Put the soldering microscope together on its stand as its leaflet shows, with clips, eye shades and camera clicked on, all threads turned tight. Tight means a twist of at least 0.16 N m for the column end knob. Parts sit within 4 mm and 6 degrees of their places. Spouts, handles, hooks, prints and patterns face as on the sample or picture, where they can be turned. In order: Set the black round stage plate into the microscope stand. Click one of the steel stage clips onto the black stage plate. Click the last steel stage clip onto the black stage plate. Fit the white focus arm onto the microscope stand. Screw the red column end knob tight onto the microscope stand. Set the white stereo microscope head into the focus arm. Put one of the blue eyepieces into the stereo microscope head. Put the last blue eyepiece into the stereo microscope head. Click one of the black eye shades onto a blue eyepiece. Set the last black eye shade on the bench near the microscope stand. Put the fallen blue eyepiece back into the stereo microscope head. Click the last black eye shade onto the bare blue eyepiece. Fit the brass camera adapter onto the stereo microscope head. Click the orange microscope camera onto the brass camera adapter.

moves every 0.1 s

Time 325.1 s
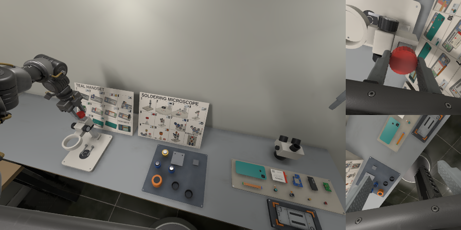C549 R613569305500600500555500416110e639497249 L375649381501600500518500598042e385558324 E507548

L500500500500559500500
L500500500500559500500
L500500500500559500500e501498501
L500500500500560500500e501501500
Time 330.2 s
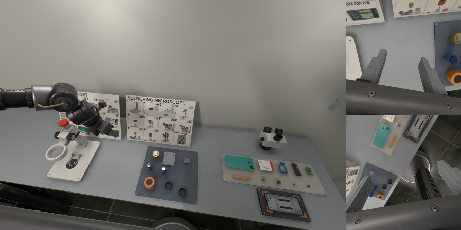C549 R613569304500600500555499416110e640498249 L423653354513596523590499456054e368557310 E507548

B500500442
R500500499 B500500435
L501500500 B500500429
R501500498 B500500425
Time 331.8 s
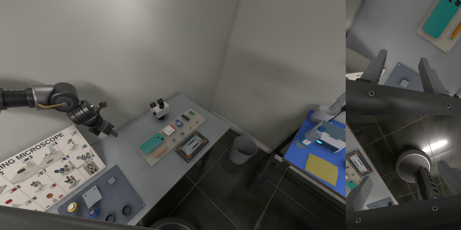C549 R613569304500600500555500416110e640498249 L423653354512597523590499456054e368557310 E507548

B500500428
B500500432
B500500438
B500500444
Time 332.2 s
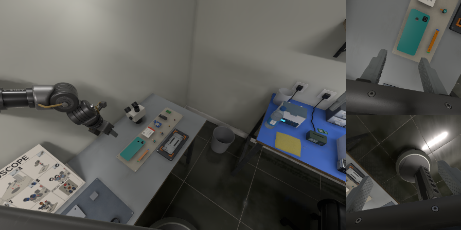C549 R613569304500600500555500416110e640498249 L423653354512597523590499456054e368557310 E507548

L499500499 B500500451
R499500501 B500500459
B500500466
B500500474
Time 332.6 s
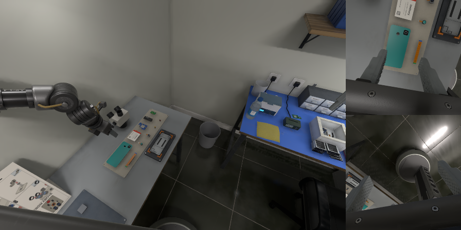C549 R613569304500600500555500416110e640498248 L423653354512597523590499456054e369557311 E507548

L499500500 B500500481
R499499500 B500500490
R498499501 L498500499
hold
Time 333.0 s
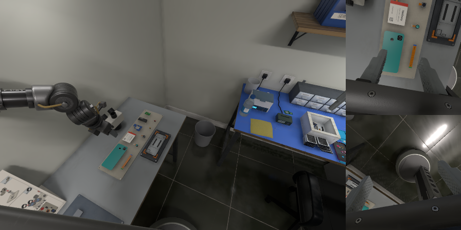C549 R613569305500600500555500416110e639498249 L423653354512597523590499456054e367557310 E507548

R499500500
hold
hold
hold
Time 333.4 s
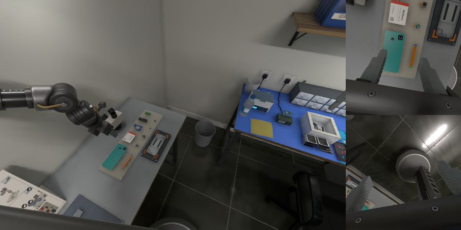C549 R613569305500600500555500416110e640498249 L423653354512597523590499456054e368557310 E507548

L497502510
L493505521501500500500
L488509537502501499500
L485510546502501499500
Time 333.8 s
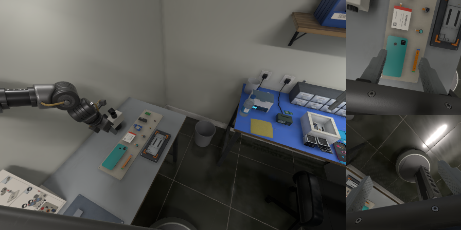C549 R613569305500600500555500416110e640498249 L421655361513596524589499455054e369558311 E507548

L481509553502501499500
L480506554503501499500
L479502556
L481498557503500499500
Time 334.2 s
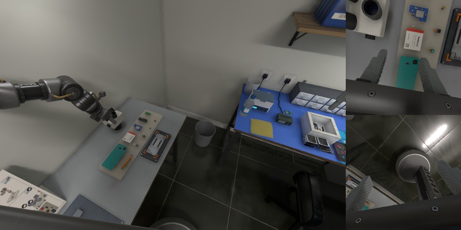C549 R613569305500600500555500416110e640498249 L414657378515596526589499454054e375561316 E507548

L485500557503500499500
L487505554503501500500
L491512545503501500500
L494517535
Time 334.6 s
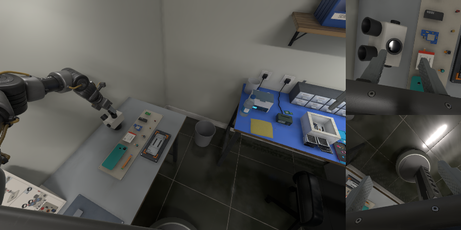C549 R613569305500600500555500416110e640498249 L408659401516594529588499453054e388565325 E507548

L496521521
L498519511
L499513503
L500505501501500500500
